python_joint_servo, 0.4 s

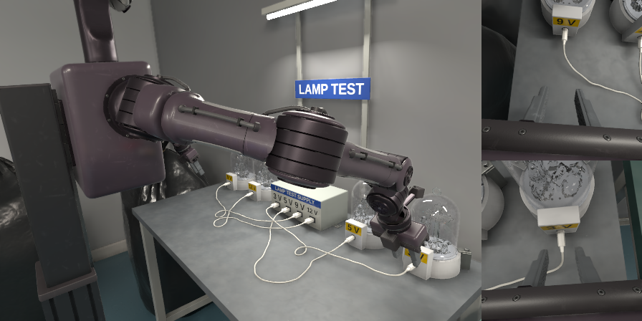R joints 63 70 -84 82 -42 -11 97, 577 -444 874, 46 0 -89, -1 -100 0, 38. L joints 43 91 -63 110 -45 -13 103, 472 437 930, 45 -1 -89, 0 -100 0, 38. Torso joints 781. Base. Camera -113 -792 1329, 53 81 -26, 82 -57 -7
right.servo_j([1.103, 1.216, -1.464, 1.437, -0.741, -0.190, 1.695])
right.gripper.move(0.038)
left.servo_j([0.747, 1.593, -1.095, 1.912, -0.778, -0.220, 1.802])
left.gripper.move(0.038)
torso.move(0.781)
base.move(0.000, 0.000, 0.000)

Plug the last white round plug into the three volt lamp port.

right.servo_j([1.120, 1.455, -1.406, 1.743, -0.833, -0.210, 1.774])
left.servo_j([0.748, 1.589, -1.094, 1.908, -0.781, -0.221, 1.802])
